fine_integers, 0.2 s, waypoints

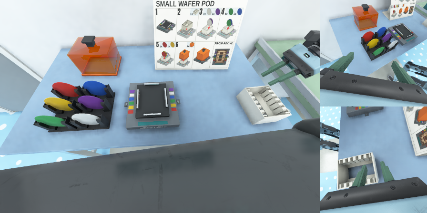R 455 -493 919, 0 60 -80, 100 0 0, 38. L 329 492 1050, 57 -50 -66, -69 -72 -5, 110. Base. Head -8 60. Camera 192 -9 1256, 49 -7 -87, -14 -99 0
45475,-49286,91853,-18565,-18507,-6192,3847,32867,49162,105023,24394,-10119,11368,11000,0,0,0,-1362,10533

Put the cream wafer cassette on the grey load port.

45502,-49078,90862,-18646,-18562,-6107,3848,32879,49181,105016,24399,-10118,11365,11000,43,63,0,-1357,10530
